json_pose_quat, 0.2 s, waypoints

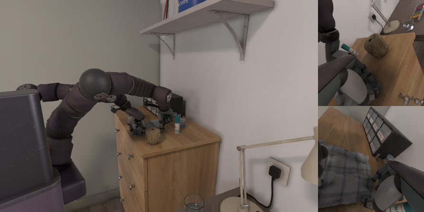R -63 -689 16, 3 3 -100, 62 -79 0, 13, tips 15 21 140, 15 63 141, 7 35 80, -9 33 70, -22 32 62. L -17 -547 15, 9 -8 -99, 71 71 0, 4, tips 15 -27 139, 16 -57 140, 7 -35 77, -9 -32 68, -22 -32 60. Camera -785 -61 410, 74 -62 -26, -64 -77 0
{"right": {"position": [-0.063, -0.689, 0.016], "rotation": [0.007, -0.945, -0.326, -0.019], "gripper": 0.013, "thumb": [0.015, 0.021, 0.140], "index": [0.015, 0.063, 0.141], "middle": [0.007, 0.035, 0.080], "ring": [-0.009, 0.033, 0.070], "little": [-0.022, 0.032, 0.062]}, "left": {"position": [-0.017, -0.547, 0.015], "rotation": [0.058, 0.382, 0.922, -0.021], "gripper": 0.004, "thumb": [0.015, -0.027, 0.139], "index": [0.016, -0.057, 0.140], "middle": [0.007, -0.035, 0.077], "ring": [-0.009, -0.032, 0.068], "little": [-0.022, -0.032, 0.060]}}

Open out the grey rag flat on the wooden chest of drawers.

{"right": {"position": [-0.063, -0.690, 0.016], "rotation": [0.008, -0.945, -0.326, -0.015], "index": [0.015, 0.064, 0.141]}, "left": {"position": [-0.016, -0.544, 0.016], "rotation": [0.055, 0.382, 0.922, -0.023], "gripper": 0.013, "thumb": [0.015, -0.021, 0.140], "index": [0.014, -0.064, 0.141], "middle": [0.007, -0.035, 0.080], "ring": [-0.009, -0.032, 0.070], "little": [-0.022, -0.032, 0.062]}}
